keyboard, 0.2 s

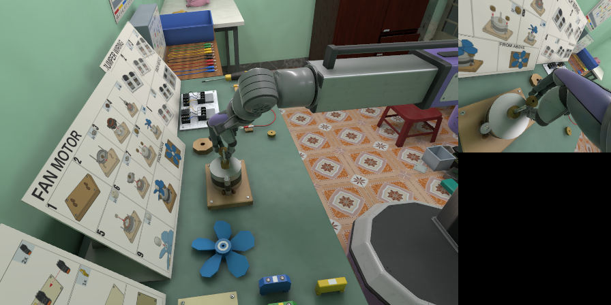R -46 452 539, 0 100 -1, -64 1 77, 19, tips 14 29 121, 23 63 122, 7 62 123, -8 28 66, -17 31 57. Base. Camera 538, -4 65 76, 100 7 0

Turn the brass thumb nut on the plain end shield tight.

> d1 q11 thumb -1 -4 1 index 0 2 0 middle 0 3 1 ring 0 0 2
